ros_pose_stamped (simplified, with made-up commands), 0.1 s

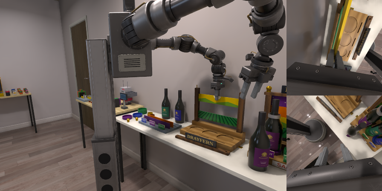R 506 -292 391, -4 34 -94, 99 10 0, 40. L 638 194 269, 0 0 -100, -83 -56 0, 5. Base. Camera 20 -942 542, 9 98 -19, 99 -10 -4
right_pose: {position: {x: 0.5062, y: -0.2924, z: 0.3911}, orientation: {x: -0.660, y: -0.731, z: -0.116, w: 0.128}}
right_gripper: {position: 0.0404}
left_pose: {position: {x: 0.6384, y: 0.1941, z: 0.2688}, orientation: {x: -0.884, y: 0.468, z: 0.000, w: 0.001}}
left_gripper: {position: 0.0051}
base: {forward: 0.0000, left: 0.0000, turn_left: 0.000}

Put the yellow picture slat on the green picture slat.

right_pose: {position: {x: 0.5059, y: -0.2928, z: 0.3911}, orientation: {x: -0.660, y: -0.731, z: -0.116, w: 0.128}}
left_pose: {position: {x: 0.6386, y: 0.1940, z: 0.2256}, orientation: {x: -0.884, y: 0.468, z: -0.001, w: 0.002}}
left_gripper: {position: 0.0049}
